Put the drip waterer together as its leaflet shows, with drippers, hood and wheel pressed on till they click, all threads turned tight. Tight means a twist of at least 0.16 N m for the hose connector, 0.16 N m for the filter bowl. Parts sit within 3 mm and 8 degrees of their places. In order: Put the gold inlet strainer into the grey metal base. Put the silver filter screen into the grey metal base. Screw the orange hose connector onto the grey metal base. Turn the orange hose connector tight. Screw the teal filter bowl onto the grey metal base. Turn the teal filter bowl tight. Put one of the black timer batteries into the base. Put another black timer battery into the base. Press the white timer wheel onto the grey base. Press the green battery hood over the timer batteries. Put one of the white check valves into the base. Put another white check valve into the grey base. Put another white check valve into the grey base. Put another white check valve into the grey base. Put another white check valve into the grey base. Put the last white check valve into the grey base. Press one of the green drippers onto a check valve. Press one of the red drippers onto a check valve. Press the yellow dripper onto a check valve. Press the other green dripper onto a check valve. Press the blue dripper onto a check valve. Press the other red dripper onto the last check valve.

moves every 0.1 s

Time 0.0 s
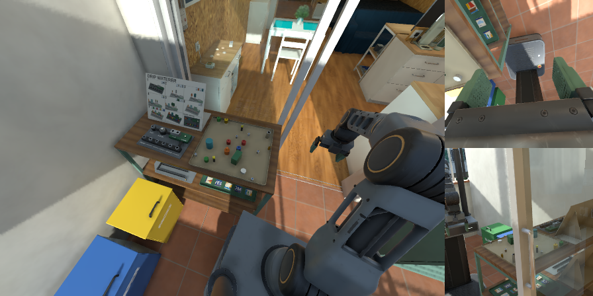C554 R612637342500600500588500453094e573548278 E528554

hold
E507500
E524501
E550502
E579503
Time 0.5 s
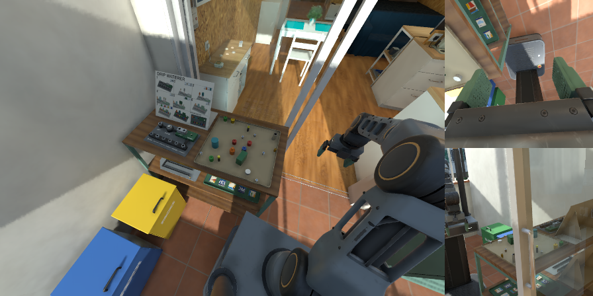C554 R621637332500600500584500445094e576548272 E533554

E606504
E630505
E649506
E662507
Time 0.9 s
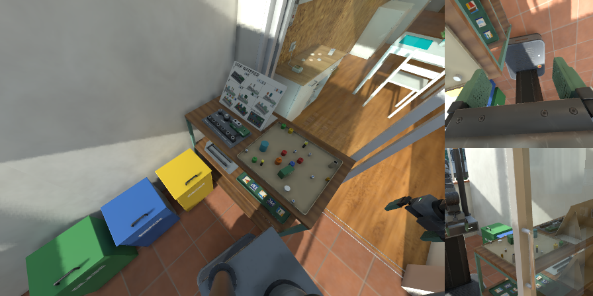C555 R654637258499600500545500411094e585548228 E562555

E667507
E666507
E658507
E645506
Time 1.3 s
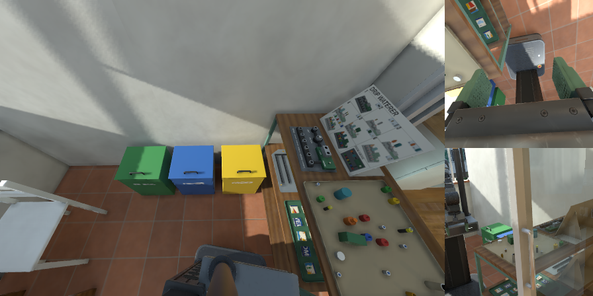C557 R632636150500600500475500403094e560547173 E604557

E625505
E600504
E571503
E541502
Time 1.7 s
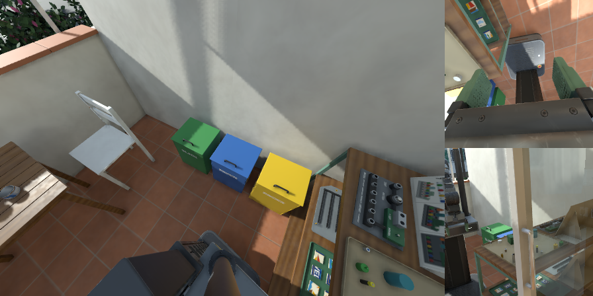C558 R578636099500600501433500426094e525547152 E631558

hold
hold
hold
hold
hold
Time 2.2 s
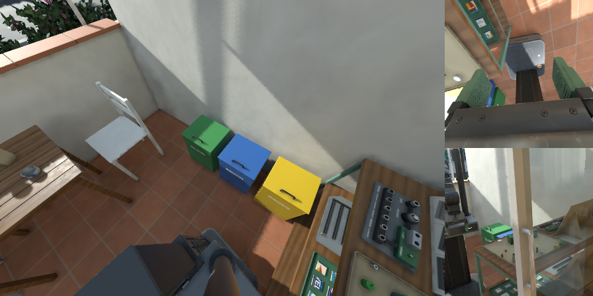C558 R569636094500600501429500430094e520547151 E635558

hold
E498500
E488499
E470497
E445495
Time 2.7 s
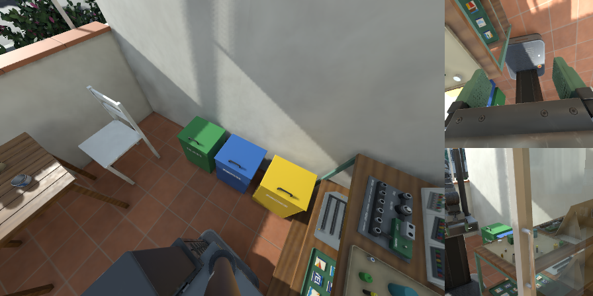C558 R579636099500600501434500425094e526547152 E631558

E420494
E396492
E374490
E355489
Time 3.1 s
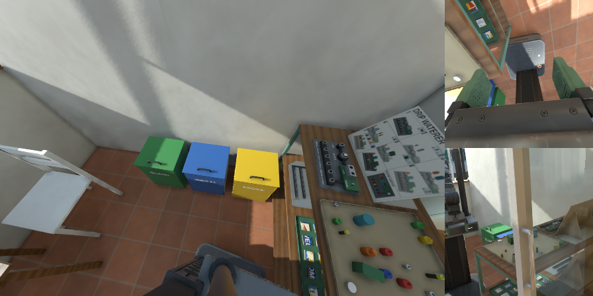C556 R630636147500600500473500404094e559548172 E605556

E340488
E328487
E323486
E320486
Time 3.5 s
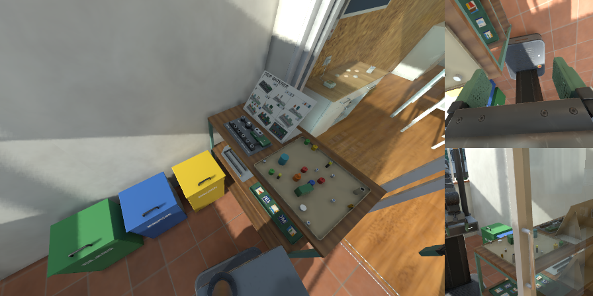C552 R654637258499600500546500411094e585549228 E562552

E323486
E331487
E343488
E359489
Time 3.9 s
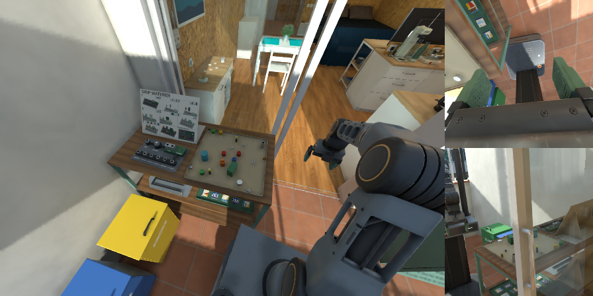C549 R598638355500600500593500464094e566550286 E520549

E378491
E402492
E427494
E453496
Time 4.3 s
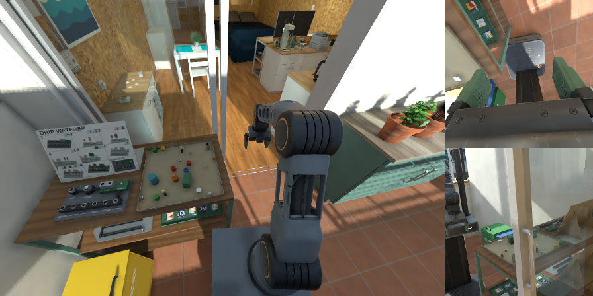C547 R539639384500600499600500506094e538550308 E496547

hold
hold
hold
hold
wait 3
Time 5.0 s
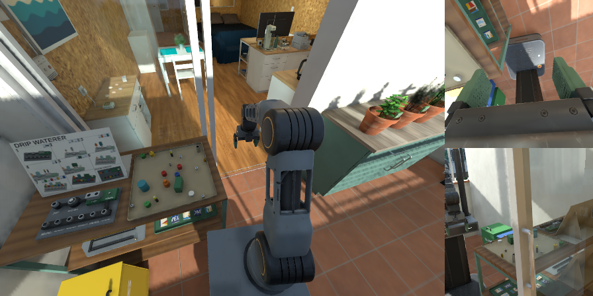C547 R530639386500600499599500511094e534550310 E493547

R500503500
R500510500e500509500
R500518500e500518500
R500524500e500523501
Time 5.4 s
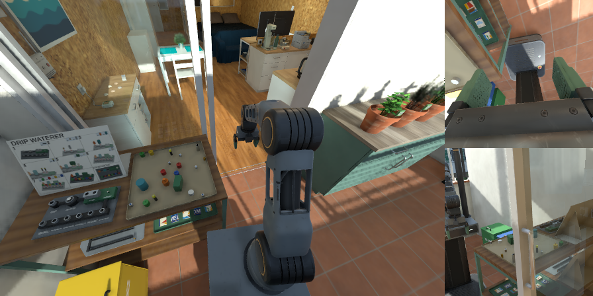C547 R530640386500600499599500511094e534551311 E493547

R500524500e500522501
R500522500e500521501
R500519500e500520500
R500514500e500519497
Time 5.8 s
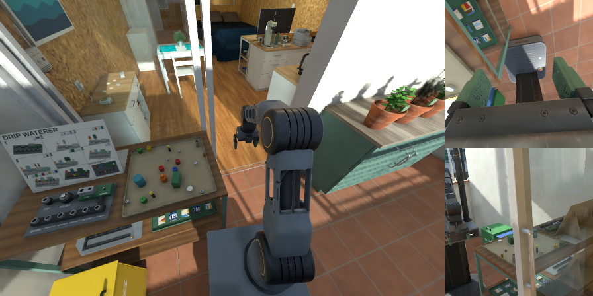C547 R530640386500600499599500511094e534550311 E493547

hold
hold
hold
hold
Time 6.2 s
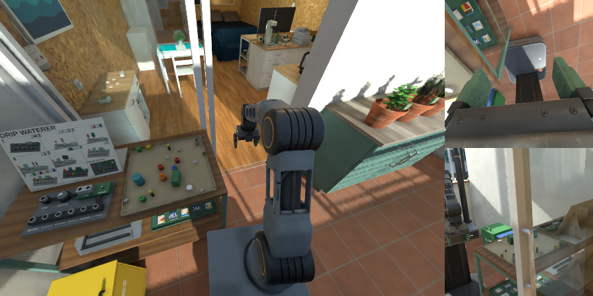C547 R530639386500600499599500511094e534550310 E493547

hold
B499500499
B494500495
B486500487
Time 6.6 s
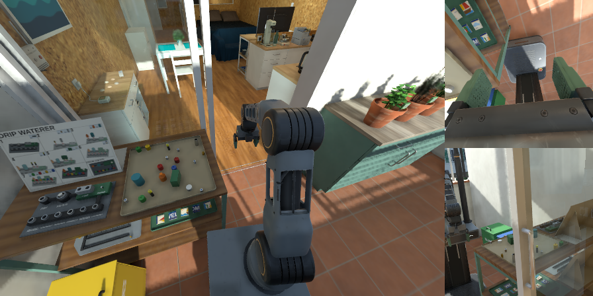C547 R530639386500600499599500511094e534550311 E493547

B477500478
R501499499 B468501469
B460501461
B453502456
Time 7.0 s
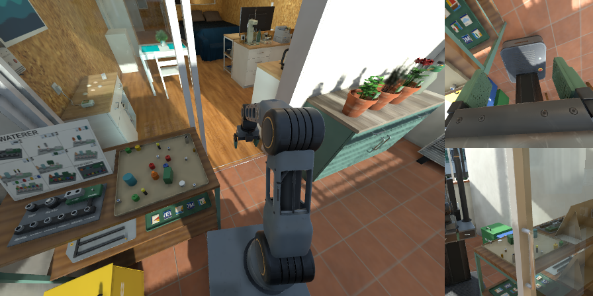C547 R530639386500600499599500511094e533550313 E493547

R501500500 B447502451
B441503446
B436504441
B433504439
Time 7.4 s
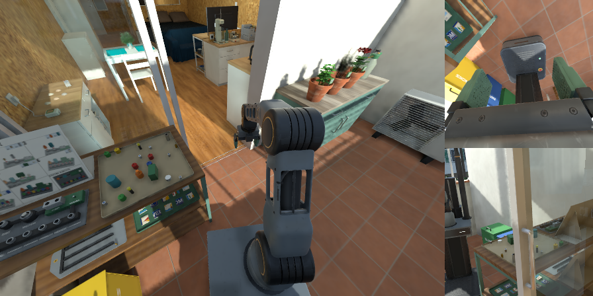C547 R530639386500600499599500511094e534550311 E493547

B432504439
B429504437
B431504437
B433504439
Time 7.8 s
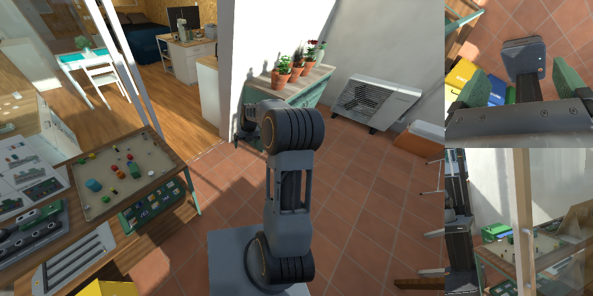C547 R530639386500600499599500511094e532550314 E493547

B435504440
B438504444
B443503449
B449503455
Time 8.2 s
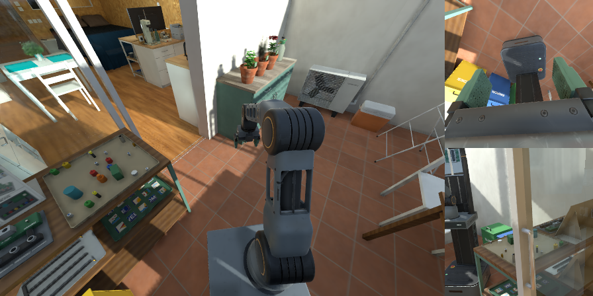C547 R530639386500600499599500511094e533550313 E493547

B455502460
B463502467
R499501501 B471501475
R499500500 B480501483
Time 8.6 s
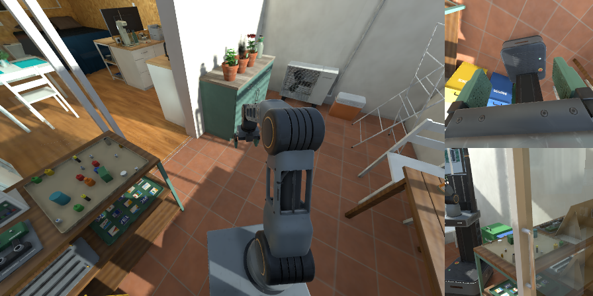C547 R530639386500600500599500511094e534550312 E493547

B489501491
R499500500 B497501498
R499501501 B499501505
B498501512
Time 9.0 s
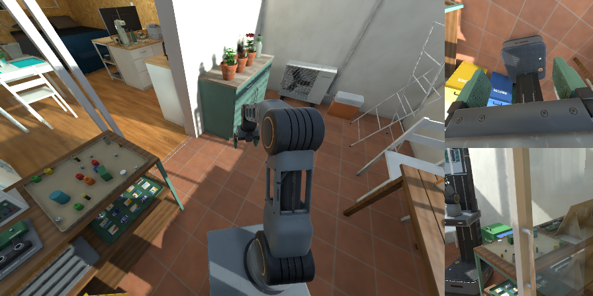C547 R530639386500600499599500511094e534550310 E493547

B496501520
B495500529
R499500500 B494500537
B492500544
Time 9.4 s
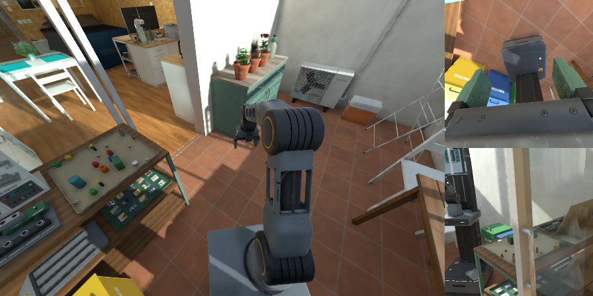C547 R530639386500600499599500511094e535550311 E493547

B490500549
B489500556
B489500563
R499500500 B488500570
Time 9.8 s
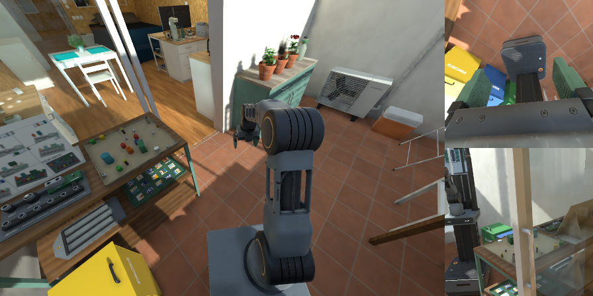C547 R530639386500600499599500511094e535550311 E493547

B486500574
B485499578
B485499583
B485499585
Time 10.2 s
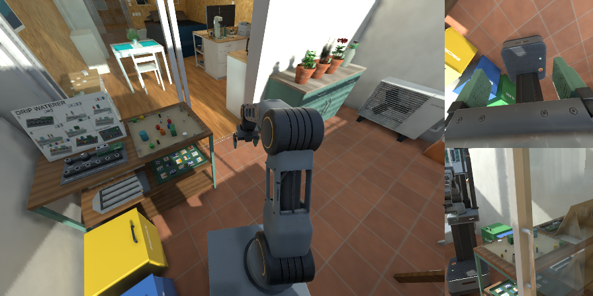C547 R529639386500600499599500511094e534550310 E493547

B484499585
B483499588
B483499590
B484499588
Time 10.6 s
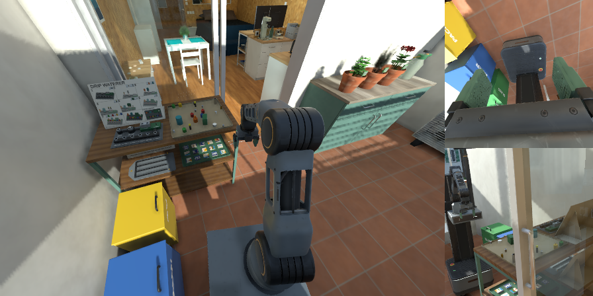C547 R530639386500600499599500511094e536550311 E493547

B484499588
B484499586
B484499584
B485499581
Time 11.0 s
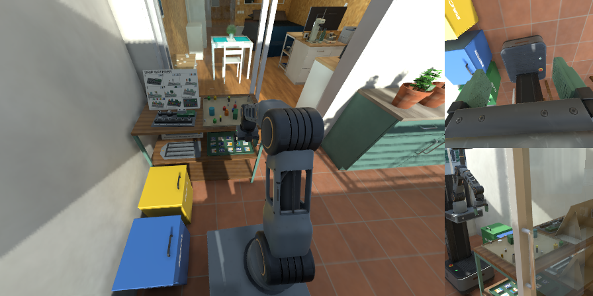C547 R529639386500600499599500511094e536550311 E493547

B486499577
B487499571
B487499567
B488499562
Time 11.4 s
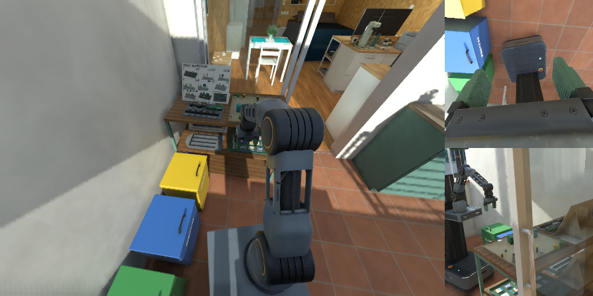C547 R530639386500600499599500511094e535550311 E493547

B490499555
B491499548
R501500500 B492499540
B493499532
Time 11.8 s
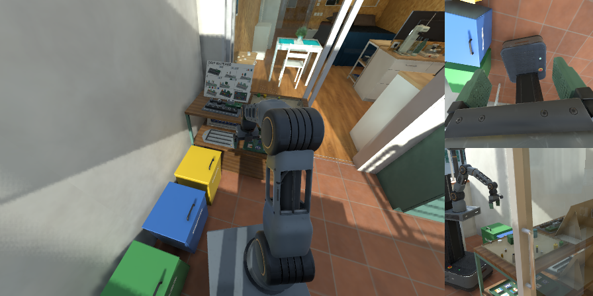C547 R530639386500600499599500511094e535550311 E493547

B495500525
B497500518
R501500501 B498500510
B501500502
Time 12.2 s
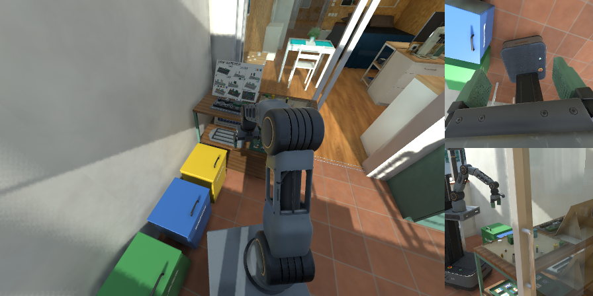C547 R530639386500600499599500511094e534550310 E493547

R501500500 B508500495
B519499489
B531499483
B542499479
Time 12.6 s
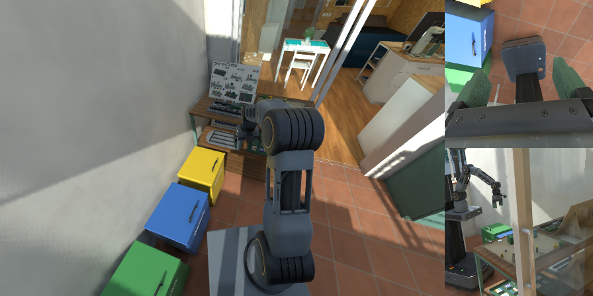C547 R530639386500600500599500511094e534550308 E493547

B551498476
B557498472
R501501501 B561498472
B565498471
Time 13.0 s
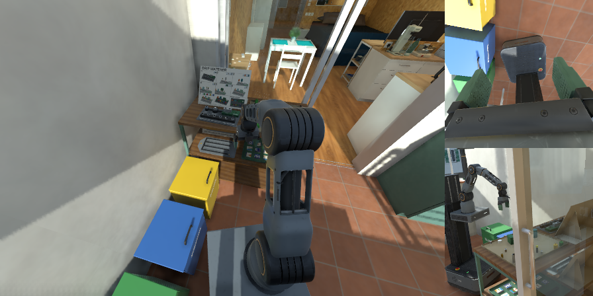C547 R530639386500600500599500511094e534550307 E493547

B567498470
B565498471
B560498473
B554498476
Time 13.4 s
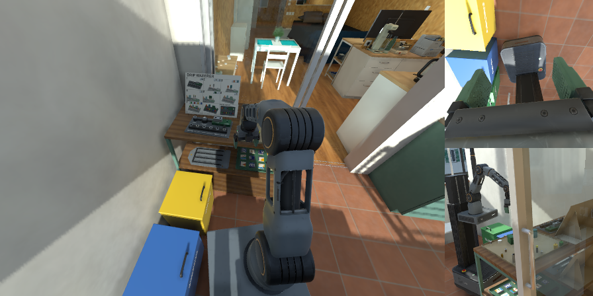C547 R530639386500600499599500511094e534550310 E493547

B548499480
B538499485
B527499488
B516499493
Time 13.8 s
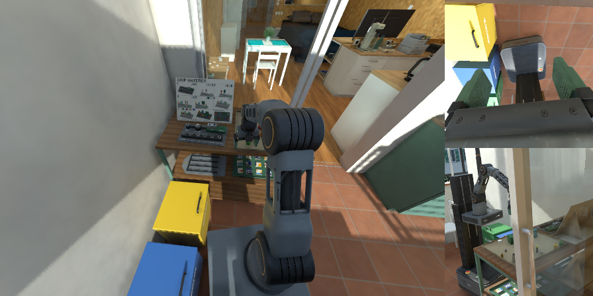C547 R530639386500600499599500511094e534550309 E493547

R500499499
hold
hold
hold
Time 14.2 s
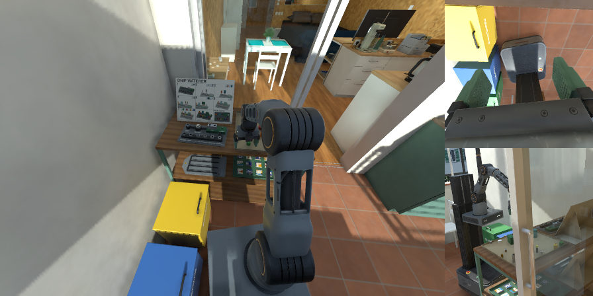C547 R530639386500600499599500511094e534550310 E493547

B500500500
B506500498
B519500494
B534500490
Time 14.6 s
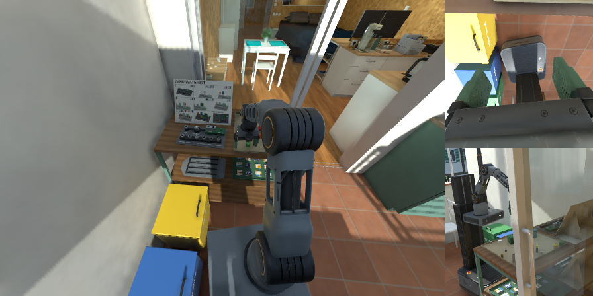C547 R530639386500600500599500511094e534550309 E493547

B546500489
B553500486
B555499484
B554499484
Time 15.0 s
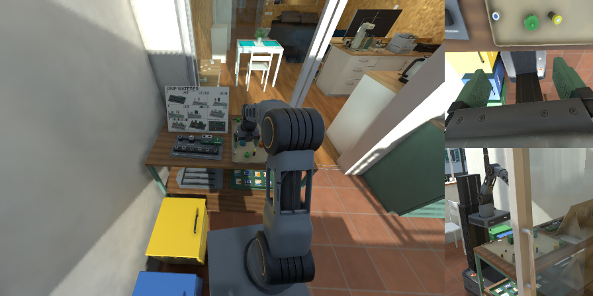C547 R530639386500600499599500511094e534550310 E493547

B548500487
B536500491
B520500493
B510500495
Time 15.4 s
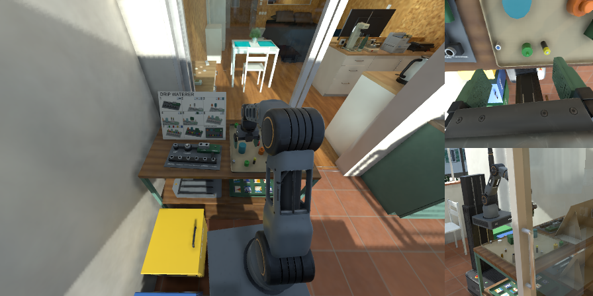C547 R530639386500600499599500511094e534550310 E493547

B514500493
B528500484
B542499477
B550499473
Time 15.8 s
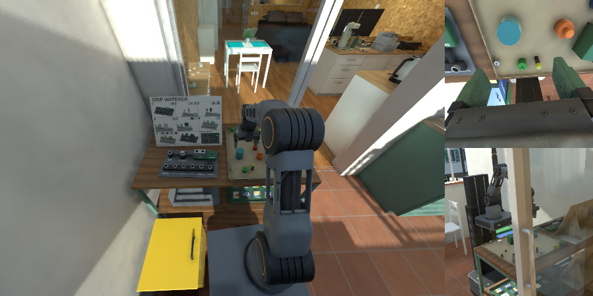C547 R530639386500600499599500511094e534550310 E493547

B555499472
B552499474
B546499476
R501499499 B534499483
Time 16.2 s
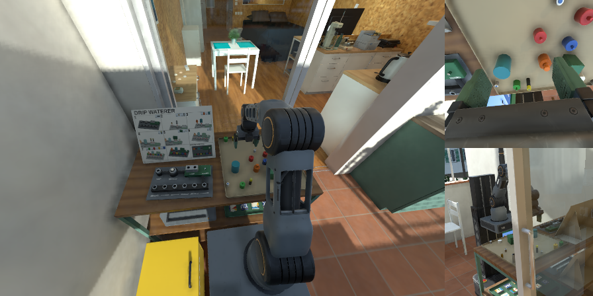C547 R530639386500600499599500511094e534550308 E493547

R500499499 B517500492
hold
hold
hold
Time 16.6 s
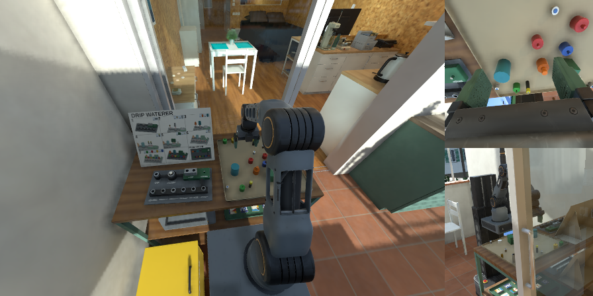C547 R530639386500600499599500511094e534550311 E493547

hold
hold
R510502502500500500460 B500500500
R522504504500500500460
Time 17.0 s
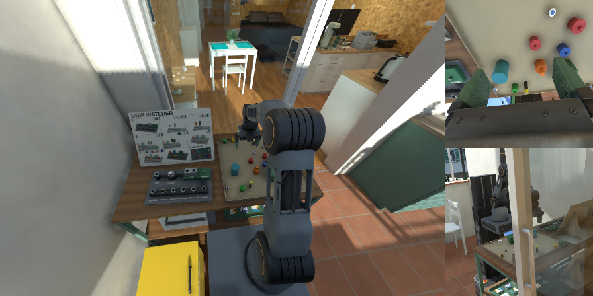C547 R533639386500600499599500511094e535550311 E493547

R535507507500501500460
R545509508
R555511510500501500500
R561512511500501500460
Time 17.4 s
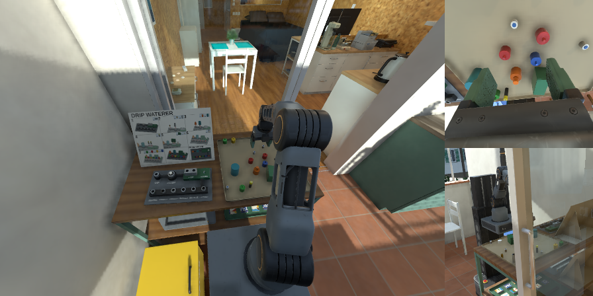C547 R554644390499600499600501510072e542554315 E493547

R563513512501502499460
R563513512501502499460
R563513511500501499468
R562513511500501499500
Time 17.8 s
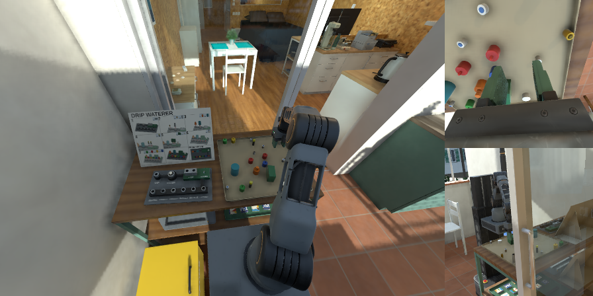C547 R581649395500600499600500508036e554562321 E493547

R555513510
R546512509
R534512507500501500500
R524511505
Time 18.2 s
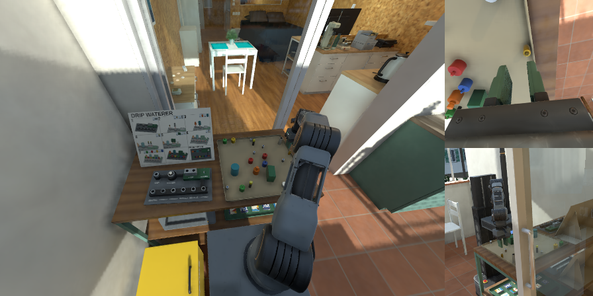C547 R599655398499600499600501506026e564573326 E493547

R513509503
R506506501501500499500
R502504501
hold
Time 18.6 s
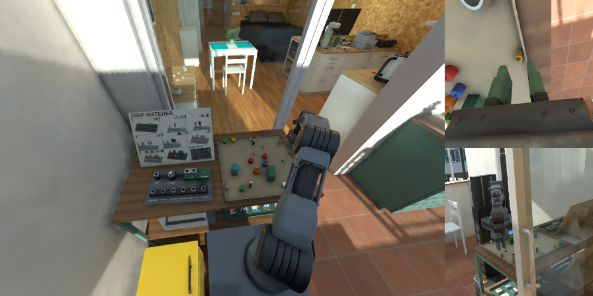C547 R602657398500600500600500506026e567576327 E493547

R500500500
hold
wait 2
R499505500
R499510499
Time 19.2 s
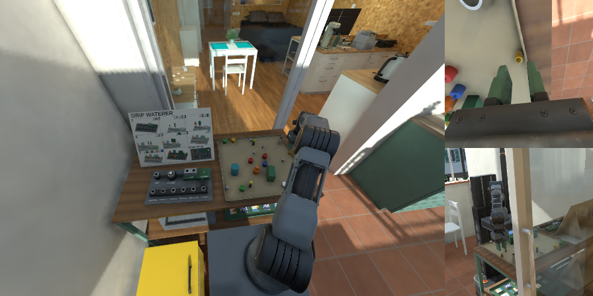C547 R602658398500600500600500506026e567576328 E493547

R499516499
R500519500
R500519500
R500516500
